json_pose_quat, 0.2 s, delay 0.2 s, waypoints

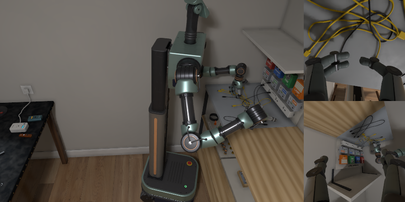R 478 -178 285, 30 76 -58, -93 36 0, 126, tips 0 -75 146, 12 74 147, -12 74 147. L 404 326 44, 0 0 -100, 48 -88 0, 21, tips 0 20 129, 12 -18 130, -12 -19 131. Base. Camera 159 -1245 1096, -20 77 -60, 97 25 0
{"right": {"position": [0.478, -0.178, 0.285], "rotation": [0.380, -0.502, 0.732, 0.260], "gripper": 0.126, "thumb": [0.000, -0.075, 0.146], "index": [0.012, 0.074, 0.147], "middle": [-0.012, 0.074, 0.147]}, "left": {"position": [0.404, 0.326, 0.044], "rotation": [0.002, -0.969, -0.247, -0.002], "gripper": 0.021, "thumb": [0.000, 0.020, 0.129], "index": [0.012, -0.018, 0.130], "middle": [-0.012, -0.019, 0.131]}, "base": [0.000, 0.000, 0.000]}

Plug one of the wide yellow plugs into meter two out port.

{"right": {"position": [0.477, -0.176, 0.286], "rotation": [0.380, -0.500, 0.734, 0.259]}, "left": {"rotation": [0.002, -0.969, -0.246, -0.001], "thumb": [0.000, 0.021, 0.129], "middle": [-0.012, -0.020, 0.132]}, "base": [0.013, 0.008, 0.139]}
